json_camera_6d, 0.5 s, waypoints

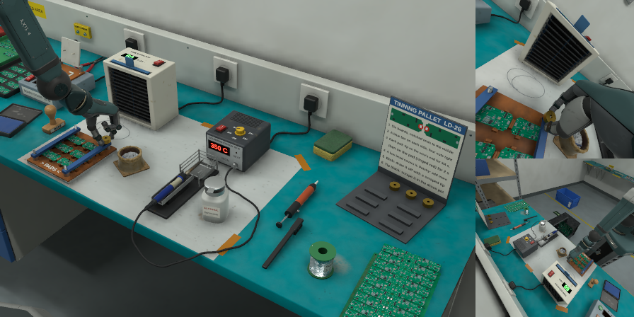R -343 -55 1532, 0 80 60, 76 -38 52, 10, tips 11 29 125, 18 63 126, 6 45 71. Base. Camera 917, 0 -80 -60
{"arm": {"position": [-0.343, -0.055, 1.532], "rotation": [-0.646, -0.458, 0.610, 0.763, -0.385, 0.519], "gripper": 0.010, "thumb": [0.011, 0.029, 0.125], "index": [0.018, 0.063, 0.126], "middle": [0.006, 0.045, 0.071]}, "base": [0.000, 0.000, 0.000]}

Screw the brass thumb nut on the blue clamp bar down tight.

{"arm": {"position": [-0.343, -0.055, 1.532], "rotation": [-0.645, -0.457, 0.613, 0.764, -0.384, 0.518], "gripper": 0.017, "thumb": [0.015, 0.024, 0.125], "index": [0.016, 0.067, 0.126], "middle": [0.006, 0.045, 0.070]}, "base": [0.000, 0.000, 0.000]}
